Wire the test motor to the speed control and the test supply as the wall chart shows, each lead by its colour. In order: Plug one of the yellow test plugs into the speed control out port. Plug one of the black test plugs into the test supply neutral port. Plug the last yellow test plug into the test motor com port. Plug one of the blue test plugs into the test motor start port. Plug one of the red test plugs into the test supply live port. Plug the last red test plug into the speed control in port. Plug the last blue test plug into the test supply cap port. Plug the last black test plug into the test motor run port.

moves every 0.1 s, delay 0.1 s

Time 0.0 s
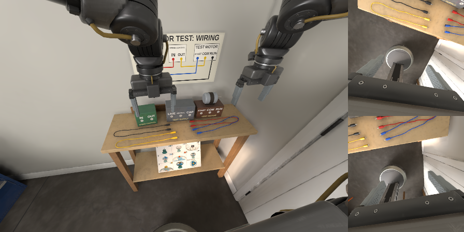C541 R571564345500600500598500522110e606484292 L484566330500600500598500522110e440482280

hold
R500498500 L500498500
R500494500e500494500 L500494500e500494500
R500488500e500488500 L500488500e500488500
R500482499e500482500 L500482499e500482501
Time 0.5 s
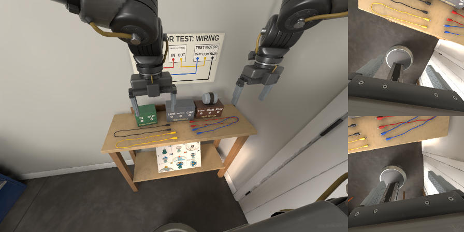C541 R571564345500600500598500522110e606485292 L484565330500600500598500522110e440483279

R500477499e500479499 L500477499e500479499
R499472500e498476498 L500472500e501476497
R499474500e498477499 L500475500e501477498
R500477500e499478500 L499478500e500478499
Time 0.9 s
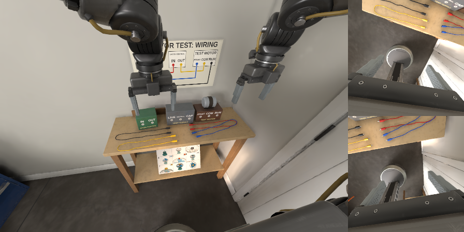C541 R571562346500600500598500522110e606484291 L484563330500600500598500522110e440483279

R500479500e500478500 L499479500e500478500
R500479500e500478500 L500478500e500478500
R500479500e501478500 L500479500e500478501
R500479499e501478501 L500479499e500478501
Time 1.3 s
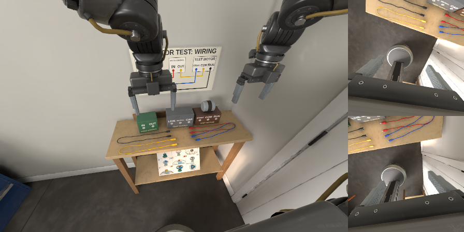C541 R571562345500600500598500522110e606483291 L484564330500600500598500522110e440482279

R500476499e500477500 L500476499e500477500
R499477500e500478500 L500477500e500478500
R499478500e500479500 L500479500e500479500
R500480500e500479500 L500480500e500479500
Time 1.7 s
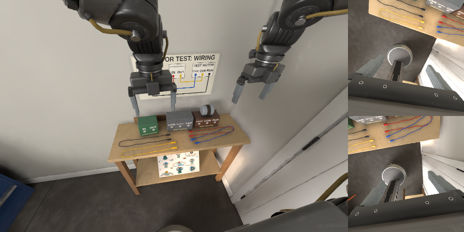C541 R571562345500600500598500522110e606483291 L484564330500600500598500522110e440482279

R500478500e500478500 L500478500e500478500
R500478500e500478500 L500478500e500478500
R500478500e500478500 L500478499e500478500
R500479500e500478500 L499479499e499478500
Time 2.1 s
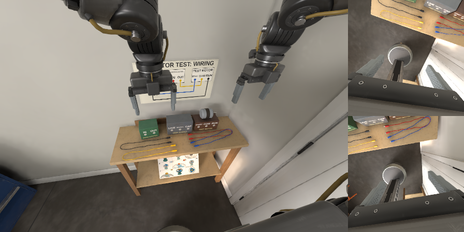C541 R571562345500600500598500522110e606484291 L484564330500600500598500522110e440483279

R500480500e501479501 L499480500e499479501
R500484499e502481502 L500484500e499481503
R500489500e502486502 L500489500e499486503
hold
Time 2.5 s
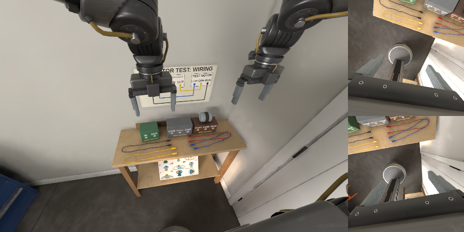C541 R571564345500600500598500522110e606484292 L484566330500600500597500522110e440482280

R500499500
hold
hold
hold
B500500501
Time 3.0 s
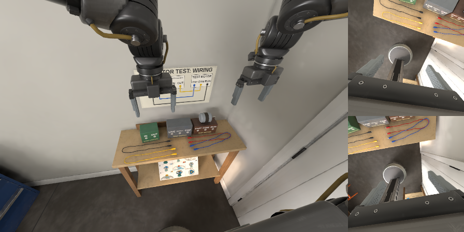C541 R571564345500600500598500522110e606484292 L484566330500600500598500522110e440482280

B500500510
B500500526
R498500501 B500500543
R496499501 L496500500 B500500557
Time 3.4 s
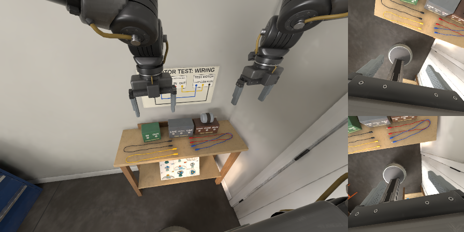C541 R571564345500600500598500522110e606484292 L484566330500600500598500522110e439482280

R495499501 B500500567
R496499500 B500500572
B500500572
B500500567
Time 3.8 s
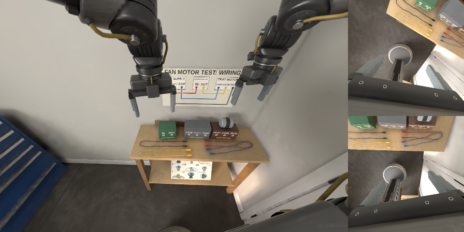C541 R571564346500600500598500522110e604484295 L484566330500600500597500522110e438482278

L501499499 B500500558
B500500544
B500500528
R502500499 L502500500
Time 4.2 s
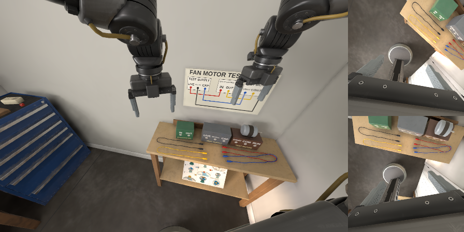C541 R571564346500600500598500522110e606484293 L484566330500600500598500522110e439482279

hold
R504500499
hold
hold
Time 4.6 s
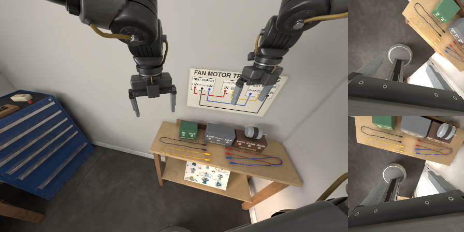C541 R571564346500600500598500522110e606484292 L484566330500600500598500522110e439482280

hold
hold
hold
hold
